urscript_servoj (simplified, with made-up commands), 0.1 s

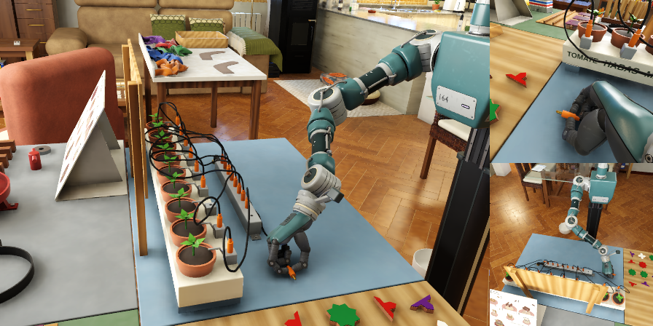R joints 62 6 -92 66 27 -40 99, 630 186 801, 4 49 -87, 100 -5 1, 0, tips 18 36 106, 19 57 107, 6 44 71, -10 40 63, -21 40 57. Torso joints 715. Base. Camera 998 841 1414, -32 -85 -42, -94 33 5
servoj([1.0896, 0.1108, -1.6135, 1.1487, 0.4798, -0.6908, 1.7291])
rq_move(255)
set_thumb([0.018, 0.036, 0.106])
set_index([0.019, 0.057, 0.107])
set_middle([0.006, 0.044, 0.071])
set_ring([-0.010, 0.040, 0.063])
set_little([-0.021, 0.040, 0.057])
set_torso([0.715])
set_base([0.000, 0.000, 0.0000])

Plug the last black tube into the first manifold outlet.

servoj([1.1704, 0.1207, -1.6595, 1.2140, 0.5246, -0.7797, 1.6762])
set_thumb([0.020, 0.051, 0.097])
set_index([0.022, 0.043, 0.099])
set_middle([0.006, 0.044, 0.069])
set_ring([-0.010, 0.040, 0.061])
set_little([-0.020, 0.041, 0.055])
set_torso([0.716])
set_base([0.000, 0.000, -0.0005])
